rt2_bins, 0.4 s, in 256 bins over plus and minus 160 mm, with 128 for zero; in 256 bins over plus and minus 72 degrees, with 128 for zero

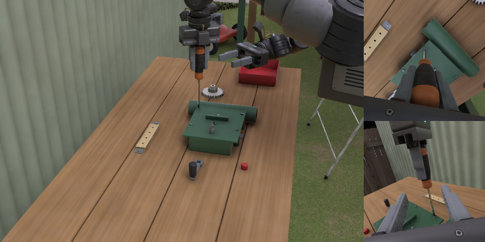R 499 -125 192, 40 92 0, 92 -40 0, 54. L 545 -22 201, -2 3 -100, -66 -75 -1, 29. Base. Camera -101 1060 721, 48 -73 -49, -84 -54 -1

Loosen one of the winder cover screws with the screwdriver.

0 128 128 128 128 128 128 129 128 127 128 128 127 213 254 128 128 128
